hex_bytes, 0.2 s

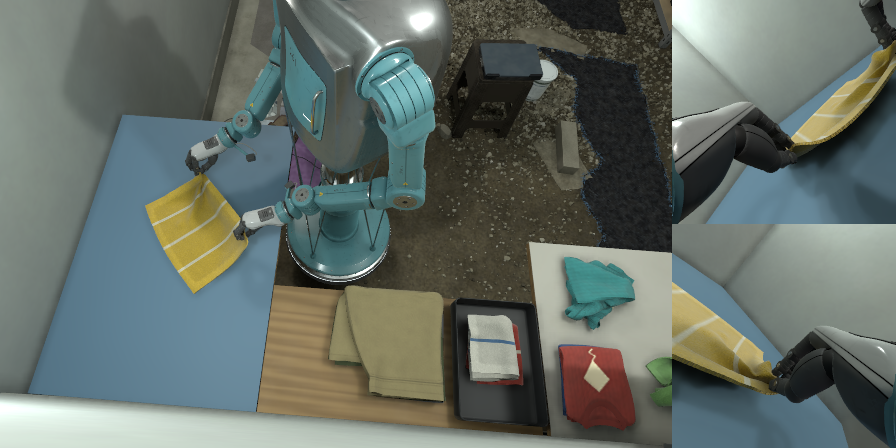R -411 1149 681, -48 85 -22, -77 -53 -36, 0, tips 15 32 124, 21 46 124, 4 45 125. L -244 1148 473, -49 85 -19, 79 53 30, 2, tips 14 -38 124, 21 -54 127, 5 -56 125. Base. Camera 1213, 2 92 40, 100 -2 0

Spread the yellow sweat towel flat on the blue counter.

7CD7058207FD7FA80DFFF80080080080080080080080080083A8F9829800800800FFF800800800800800800800800800800800800
